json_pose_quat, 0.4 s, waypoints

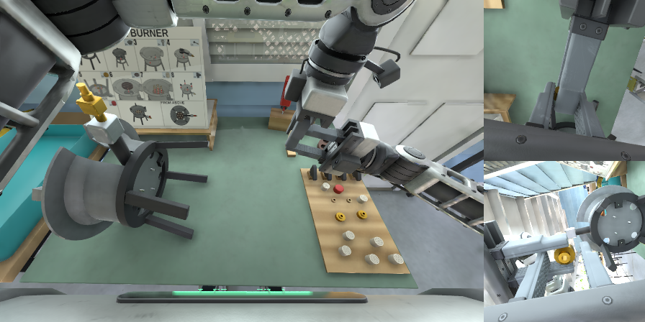R 351 -109 271, 22 97 13, 4 13 -99, 40. L 353 -101 276, 3 14 -99, -98 22 0, 25. Base. Head 0 52. Camera 115 0 498, 62 0 -79, 0 -100 0
{"right": {"position": [0.351, -0.109, 0.271], "rotation": [0.748, -0.654, 0.071, -0.087], "gripper": 0.040}, "left": {"position": [0.353, -0.101, 0.276], "rotation": [0.054, -0.623, 0.779, 0.044], "gripper": 0.025}, "base": [0.000, 0.000, 0.000], "head": [0.000, 0.908]}

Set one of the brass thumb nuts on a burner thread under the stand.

{"right": {"position": [0.343, -0.145, 0.266], "rotation": [0.748, -0.654, 0.071, -0.086]}, "left": {"position": [0.353, -0.102, 0.276], "rotation": [0.057, -0.665, 0.744, 0.040], "gripper": 0.000}, "head": [0.002, 0.906]}
